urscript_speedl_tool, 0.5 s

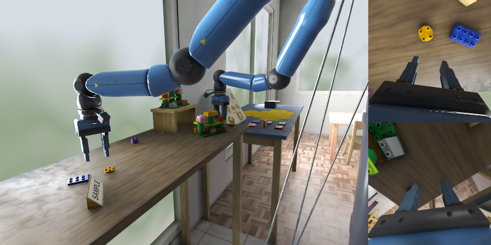R 193 243 1224, 0 100 -1, -50 1 86, 50. L -293 244 686, 1 100 0, -82 1 -58, 50. Base. Camera 1198, -1 21 98, 100 4 0

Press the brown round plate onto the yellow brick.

speedl(in_tool([-0.001, -0.002, -0.001, 0.00, 0.00, 0.00]), a=5) # right
rq_move(120) # right
speedl(in_tool([0.002, -0.001, -0.001, -0.01, -0.01, 0.00]), a=5) # left
rq_move(118) # left
set_base([-0.115, -0.008, 0.000])
